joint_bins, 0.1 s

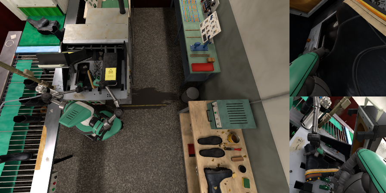R joints 126 26 -76 81 137 -73 -42, 446 69 1196, 7 26 -96, -27 94 23, 0, tips 21 44 80, 18 48 125, 7 44 74, -10 40 66, -22 38 60. L joints 51 111 -64 140 37 -68 105, 371 448 822, 4 8 -100, -64 -76 -9, 96, tips 16 33 109, 21 -126 110, 4 -126 112, -12 -127 108, -31 -125 83. Torso joints 178. Base. Camera 291 -637 2448, 24 12 -96, 50 -87 1

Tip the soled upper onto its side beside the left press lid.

128 128 128 128 128 128 128 0 128 128 128 128 128 128 128 128 128 128 128 128 128 128 128 128 130 126 128 127 132 128 255 128 128 128 128 128 128 128 128 128 128 128 128 128 128 128 128 128 128 128
